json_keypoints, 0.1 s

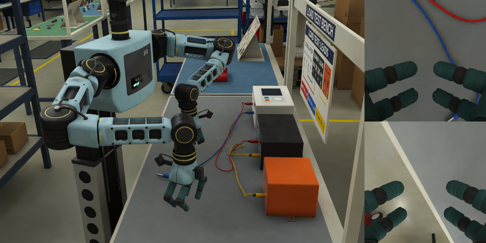R 439 -384 142, 0 0 -100, 16 99 0, 44, tips 19 -30 114, 19 30 114, -19 30 115, -19 -30 114. L 285 79 71, 7 7 -99, 65 -76 -1, 15, tips 19 16 109, 19 -16 109, -19 -16 109, -19 16 109. Base. Camera 792 -1218 776, -36 84 -40, 93 38 -4
{"right": {"points": [439.1, -383.2, 262.0, 434.1, -415.1, 142.1, 444.3, -351.9, 141.9], "thumb": [18.6, -30.1, 114.1], "index": [18.6, 30.1, 114.5], "middle": [-18.6, 30.4, 114.6], "ring": [-18.6, -30.4, 114.5]}, "left": {"points": [276.5, 69.6, 189.9, 296.6, 65.0, 70.4, 273.7, 92.1, 70.7], "thumb": [18.6, 15.8, 109.2], "index": [18.6, -15.9, 108.8], "middle": [-18.6, -15.9, 109.2], "ring": [-18.6, 16.4, 109.0]}, "base": [0.0, 0.0, 0.000]}

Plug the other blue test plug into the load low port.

{"right": {"points": [438.9, -383.3, 262.0, 434.1, -415.0, 142.1, 444.2, -352.2, 142.0], "thumb": [18.6, -30.2, 114.5], "index": [18.6, 30.1, 114.6], "middle": [-18.6, 30.7, 114.7], "ring": [-18.6, -30.7, 114.6]}, "left": {"points": [265.9, -17.4, 180.6, 283.0, -31.1, 61.2, 272.3, 3.3, 61.2], "thumb": [18.6, 15.8, 109.1], "index": [18.6, -16.0, 108.8], "middle": [-18.6, -16.3, 109.5], "ring": [-18.6, 16.5, 109.1]}}
